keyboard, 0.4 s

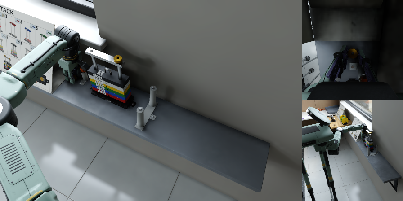R -335 780 662, -19 98 9, 44 0 90, 29. Base. Camera 806, 2 83 56, 100 -2 0

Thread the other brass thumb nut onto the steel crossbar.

> d5 r63 s36 e5 x11
